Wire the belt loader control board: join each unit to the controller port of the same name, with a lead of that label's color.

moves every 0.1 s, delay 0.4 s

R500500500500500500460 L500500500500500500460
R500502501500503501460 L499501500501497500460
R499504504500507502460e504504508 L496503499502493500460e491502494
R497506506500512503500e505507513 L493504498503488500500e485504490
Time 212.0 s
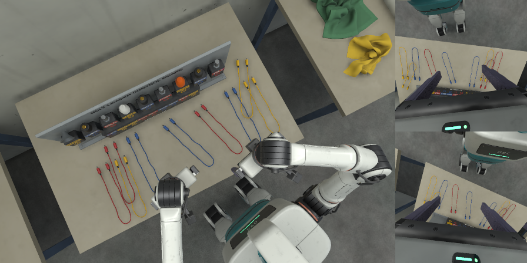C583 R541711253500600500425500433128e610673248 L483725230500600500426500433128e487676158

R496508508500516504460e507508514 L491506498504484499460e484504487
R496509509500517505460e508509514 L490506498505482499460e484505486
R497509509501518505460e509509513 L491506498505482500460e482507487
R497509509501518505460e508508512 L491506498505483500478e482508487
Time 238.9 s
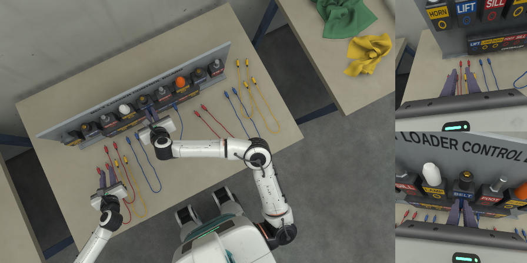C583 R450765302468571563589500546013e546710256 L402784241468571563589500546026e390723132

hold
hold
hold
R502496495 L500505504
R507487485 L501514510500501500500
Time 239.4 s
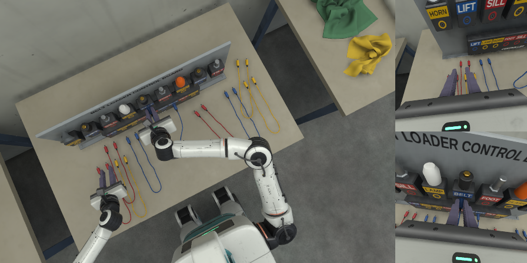C583 R450765302468571563589500546015e547710256 L402784241468571563589500546026e390723132

R514483474e513481494 L502522517500502500500e498509518
R520486465 L503529522500503500500e498514524
R528494462 L503533524500503500500
R535500464 L503532524501503500500
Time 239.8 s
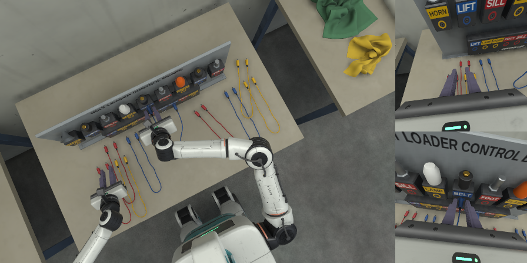C583 R451764300468571563589500546026e548707255 L402785242468571563589500545026e390723135

R542503478 L503526520
R548504499 L503519514500502500500
R551505515e550505505 L502511509
R551505522e552508502
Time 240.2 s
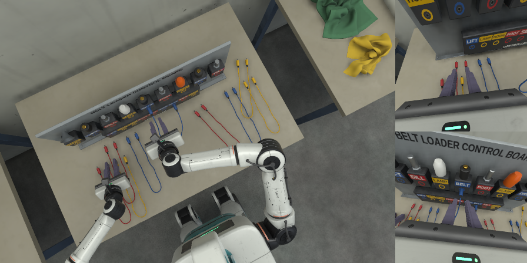C583 R461759285467570563589500546026e559700254 L403798252470571564591500542026e390729146

R550504522e553512500
R551504521e553515497
R551504519 L500500500
R550503517
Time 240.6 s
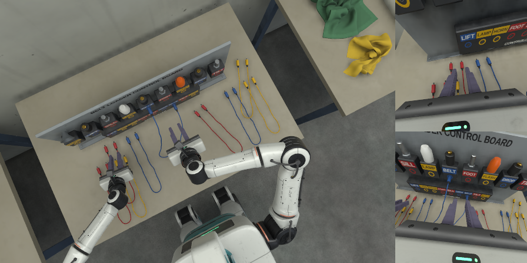C583 R482760286467570563589500546026e580701256 L404806257472571565592500540026e390731151

R542502513
R531502509
R518501506
R507501502
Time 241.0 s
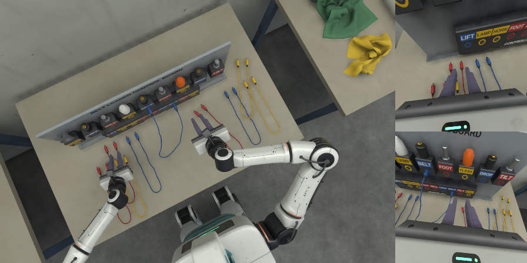C583 R504762295467570563589501546026e604710253 L404805257472571565592500540026e390731151

hold
R500500500
hold
L498504506
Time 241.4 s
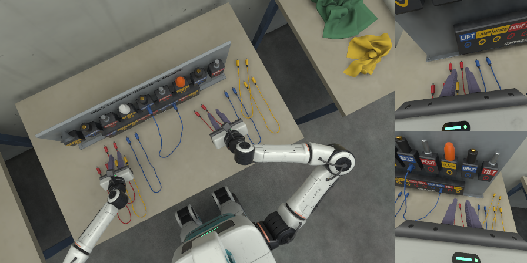C583 R516762299467570563589500546026e613715251 L404805257472571565592500540026e390731151

L493512517
L491518523500501500500e505506520
Re499497498 L491520523e505507520
L493519517e504508515
